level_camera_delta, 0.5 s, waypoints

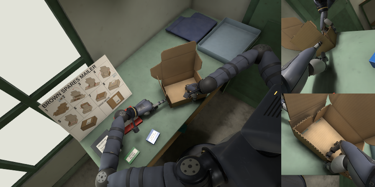R 174 884 457, 10 97 -22, -39 24 89, 38, tips 16 40 123, 22 55 124, 4 132 118, -12 50 121, -28 50 109. L -55 920 416, 38 90 23, -76 44 -47, 0, tips 26 -84 87, 28 -147 93, 5 -40 64, -10 -38 59, -21 -38 54. Camera 1712, -12 86 50, 99 14 0

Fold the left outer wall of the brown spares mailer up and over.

R502508497496500499485t500514495i499492497m500493503r501499499l500500500 L503500504502504497500t500501500i497494490m500499501r500499501l501500501
